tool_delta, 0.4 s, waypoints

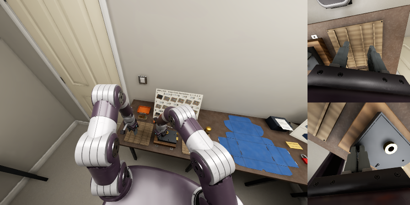R 51 775 390, 0 100 0, 80 0 60, 7. L -159 706 400, 1 100 0, -85 1 53, 46. Base. Camera 1752, 0 70 71, 100 0 0

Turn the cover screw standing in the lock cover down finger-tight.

R498499500500500501515 L500500500 B500500500
